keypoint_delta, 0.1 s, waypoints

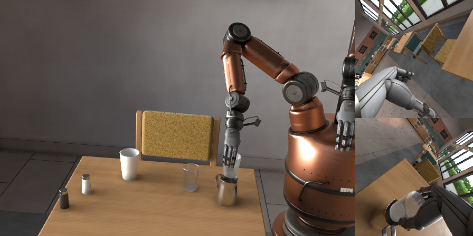R 241 774 1450, 0 100 0, -23 0 -97, 55, tips 13 7 104, 17 75 105, 3 75 105, -10 70 102. L 495 541 1165, 0 100 0, 32 0 95, 81, tips 13 10 103, 18 -89 104, 3 -89 105, -11 -90 102. Camera 952, 2 39 92, 100 -5 0

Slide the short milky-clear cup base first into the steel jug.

R502510502497500485504500514t501510500i501495500m500496499r500500500 L500500500
